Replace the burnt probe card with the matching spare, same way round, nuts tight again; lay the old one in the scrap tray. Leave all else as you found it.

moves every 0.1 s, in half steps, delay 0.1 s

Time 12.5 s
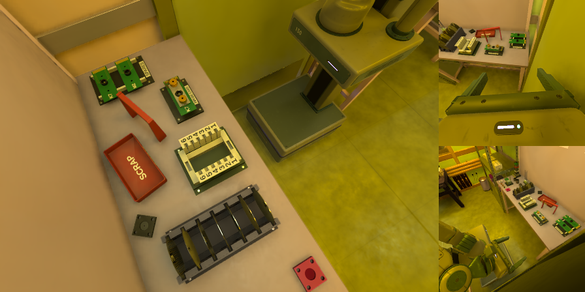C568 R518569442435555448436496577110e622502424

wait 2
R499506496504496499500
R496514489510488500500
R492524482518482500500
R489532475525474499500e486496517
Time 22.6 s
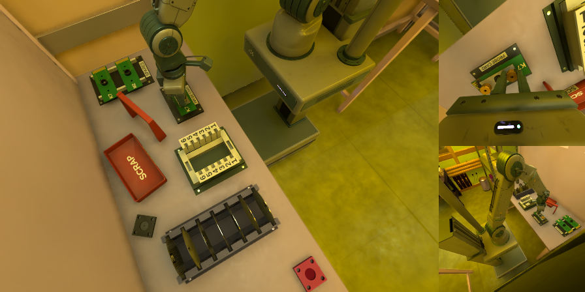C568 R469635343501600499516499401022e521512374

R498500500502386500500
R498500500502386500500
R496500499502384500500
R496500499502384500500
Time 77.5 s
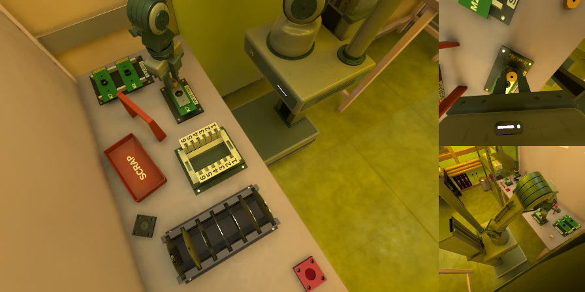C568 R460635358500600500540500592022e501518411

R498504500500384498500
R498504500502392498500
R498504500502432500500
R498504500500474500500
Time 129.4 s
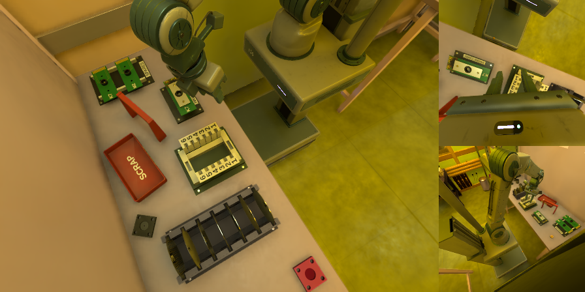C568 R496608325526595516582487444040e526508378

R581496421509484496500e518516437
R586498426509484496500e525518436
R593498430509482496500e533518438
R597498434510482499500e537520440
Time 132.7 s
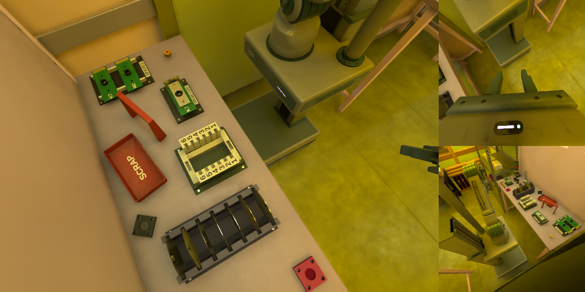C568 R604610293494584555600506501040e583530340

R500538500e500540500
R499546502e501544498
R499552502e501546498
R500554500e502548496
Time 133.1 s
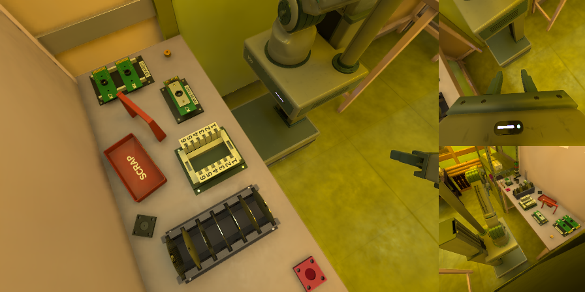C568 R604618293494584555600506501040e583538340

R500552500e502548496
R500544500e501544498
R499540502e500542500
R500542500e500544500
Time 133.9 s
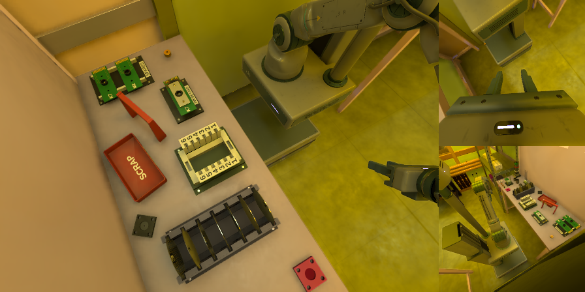C568 R604638293494584555600506501040e583558340

R500544500e500544500
R499544502e500544500
R499542502e500544500
R500544500e500544500
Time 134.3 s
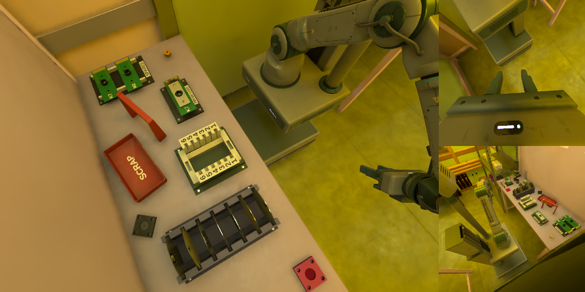C568 R604647293494584555600506501040e583567340

R500542500e501544498
R500542500e500544500
R500544500e500544500
R500542500e498544499
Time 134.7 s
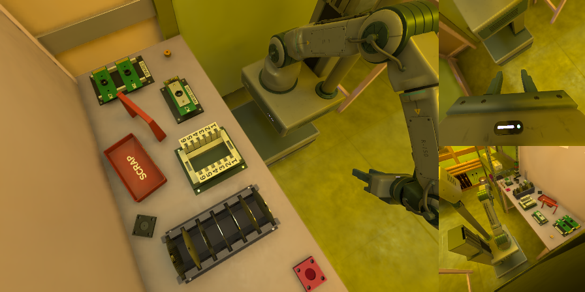C568 R604657293494584555600506501040e583576340

R499544502e498544499
R499544502e500544500
R500546500e501546498
R500544500e501546498
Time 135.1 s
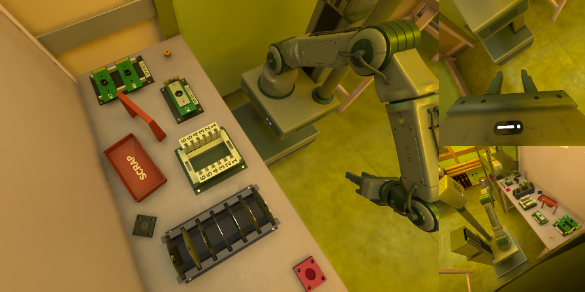C568 R604666293494583555600506501040e583586340

R500544500e500546500
R500546500e500546500
R500544500e500546500
R500546500e500546500
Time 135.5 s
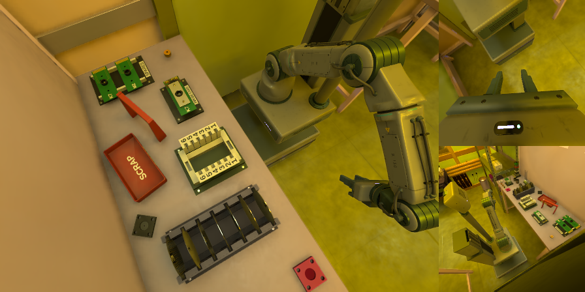C568 R604676293494584555600506501040e583595340

R499544502e500544500
R499544502e500544500
R500544500e500544500
R500544500e501544498
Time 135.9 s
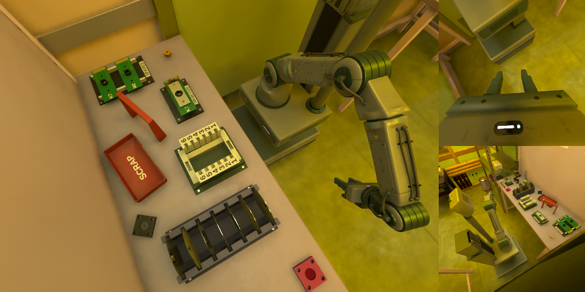C568 R604685293494584555600506501040e583605340

R500540500e500542500
R500536500e500542500
R500530500e499540502
R500522500e499530502
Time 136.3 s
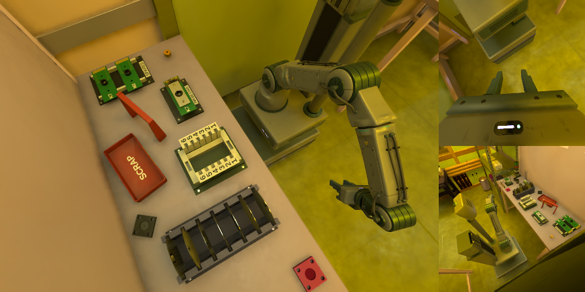C568 R604694293494584555600506501040e583614340

R499514502e500518500
hold
hold
hold
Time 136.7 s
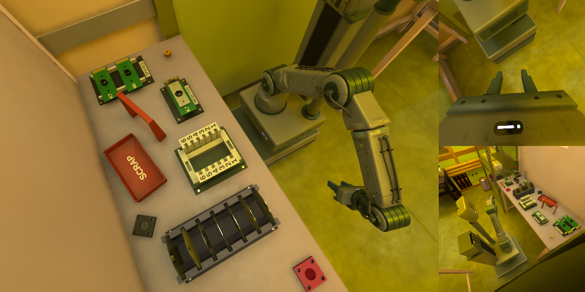C568 R604697293494583555600506501040e583618340

R500502500
hold
hold
R497506501502502501500
R492522502504510502500
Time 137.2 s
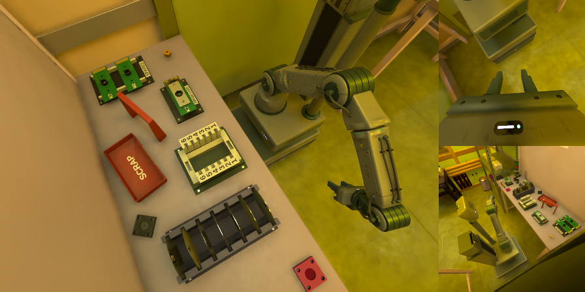C568 R604697293494584555600506501040e583618340

R479550505508522507500
R463582509513536509500e498530470
R448610517517550514500e495542459
R430632528521564520500e491554450
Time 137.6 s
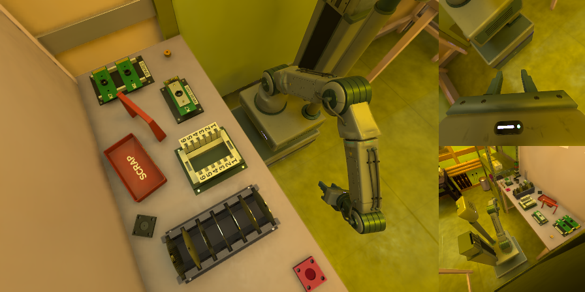C568 R598710294501579561598512483040e582622336

R416650541525578529500e485564444
R401662557527590538500e481576439
R386664575530598546500e473584440
R373660595531604556500e468592442
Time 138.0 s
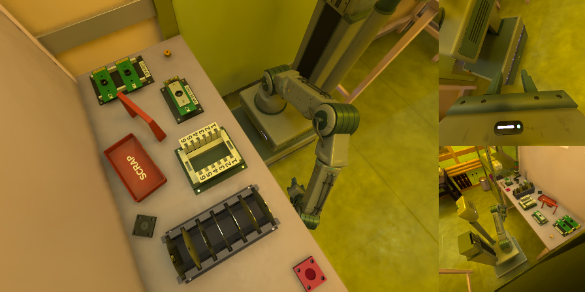C568 R580742304523569569566541437040e579635325

R364652613533608566500e463598446
R356636631535608574500e458602452
R352616647537606579500e456602460
R352590659536600585500e455600469
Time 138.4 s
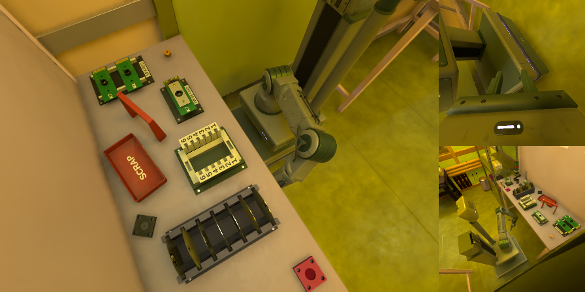C568 R550773329541568561481572433040e571655313

R357564666535594587500e458596477
R369538666534584584500e458590484
R385514658532572579500e466586491
R404496644529560573500e471574495
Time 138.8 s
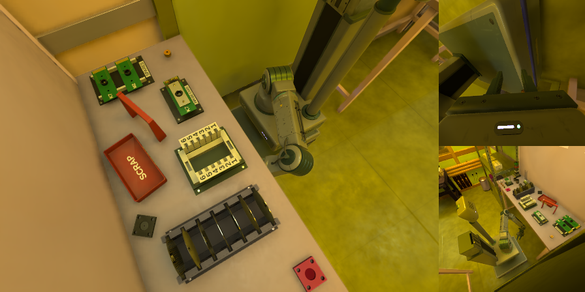C568 R521785363534577554413547488040e561676308

R424484623525550563500e475560500
R443480597521536550500e481544501
R462482566513524534500e491530500
R481490535507512520500
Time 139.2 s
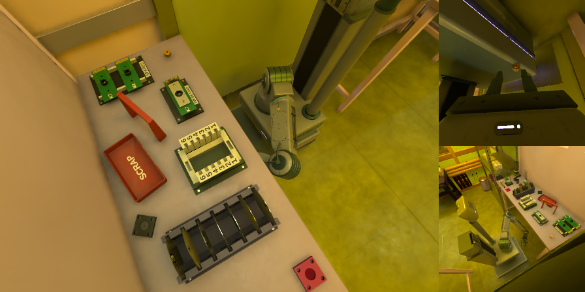C568 R506781388520579558403506525040e555689308

R493496512
hold
hold
hold
hold
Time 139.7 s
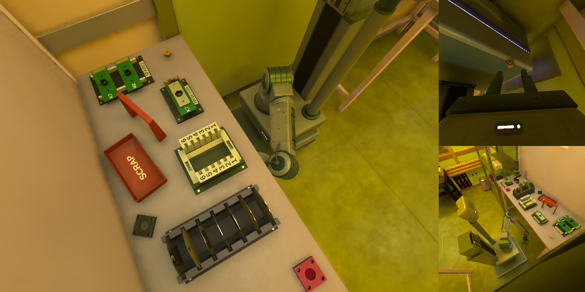C568 R504780391517579559404500528040e554691308

R506512510
R510524519
R512530527500502500500
R513532530
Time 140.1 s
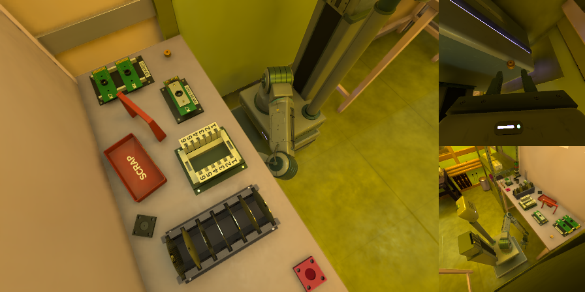C568 R505784393517579559404500528040e553693308

R514534528e485532506
R512532525
R507524520
R505520516
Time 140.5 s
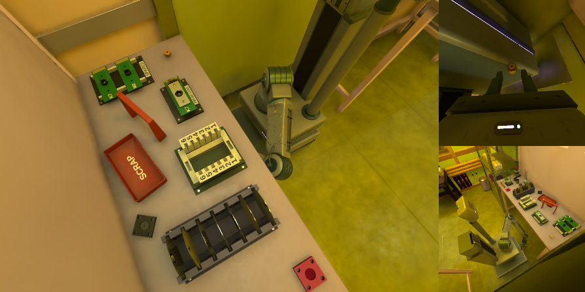C568 R508790399518579559404500529040e550699309

R502516513
R503516511
R504514509
R502512508
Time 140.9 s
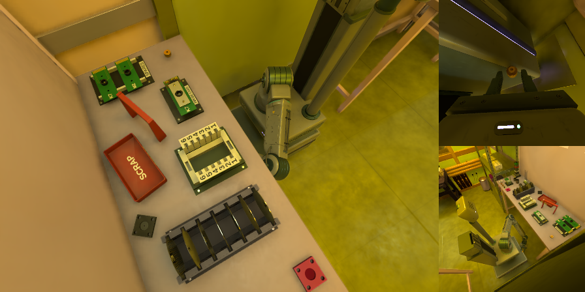C568 R509794402518579559404500529040e548702309

R500506504
hold
R500500500
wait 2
R501500503
R500500504500500500460
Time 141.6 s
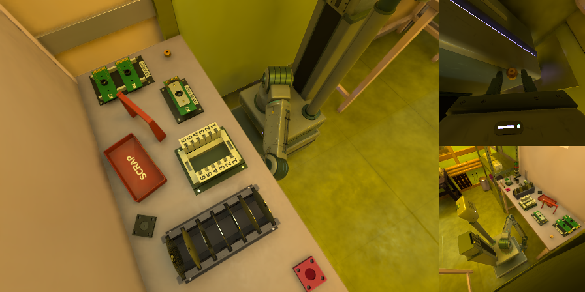C568 R509795403518579559404500529040e547703310

R500500504
hold
hold
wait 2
R498488495
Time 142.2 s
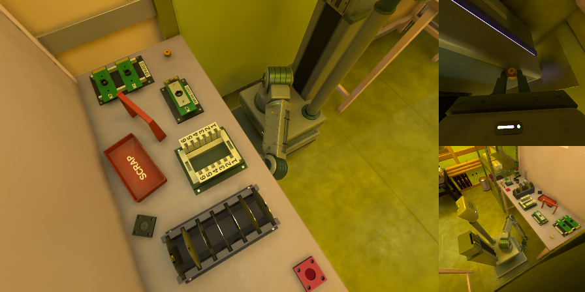C568 R509795403518579559404500529022e547703310

R497474489e511484497
R494462478e517470493
R489458469e519466494
R483456459e524462493
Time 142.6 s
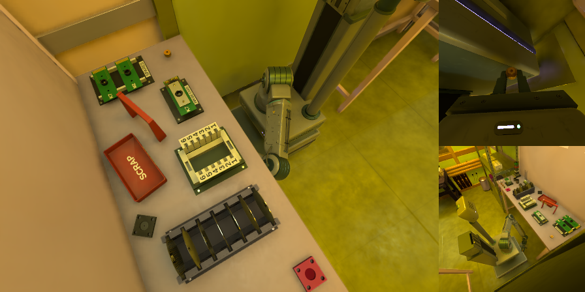C568 R508790401518579559404500529022e549700309

R481456456
R484464462
R488474471501498498500
R494486485
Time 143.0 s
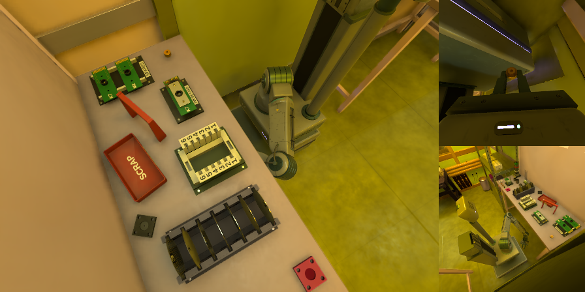C568 R505782392518579559404500529022e553692308

R498496495500500500500
hold
hold
hold
R501500498500498500500
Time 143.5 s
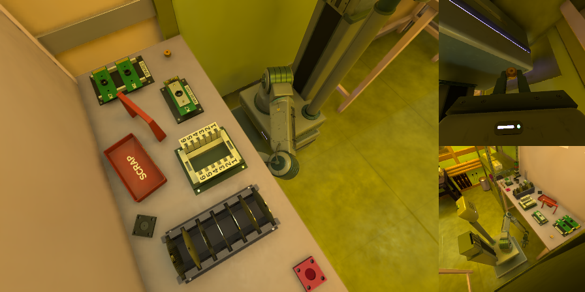C568 R504780390518579559404500529022e554691308

R504502493498496499500
R507506483497494501500
R512508474495490502500
R517510464495486502500
